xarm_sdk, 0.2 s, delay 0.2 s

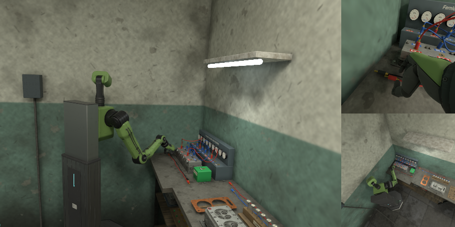R 630 -246 824, 31 30 -90, 71 -70 1, 14, tips 17 26 107, 17 68 108, 6 43 74, -10 40 66. Base. Camera -1030 -1221 1513, 85 50 -16, 51 -86 5
arm.set_servo_cartesian([630.1, -245.9, 823.5, 179.2, -25.2, 45.9])
arm.set_gripper_position(126)
arm.move_thumb(17.0, 26.2, 106.6)
arm.move_index(17.2, 67.7, 107.8)
arm.move_middle(6.5, 43.1, 74.3)
arm.move_ring(-9.9, 40.3, 66.4)
base.move(0.0, 0.0, 0.0)

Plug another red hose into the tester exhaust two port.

arm.set_servo_cartesian([635.5, -234.7, 801.5, 180.1, -25.9, 46.4])
arm.set_gripper_position(124)
arm.move_thumb(17.0, 26.0, 106.7)
arm.move_index(16.7, 67.1, 107.8)
arm.move_middle(6.5, 43.1, 74.5)
arm.move_ring(-9.9, 40.2, 66.5)
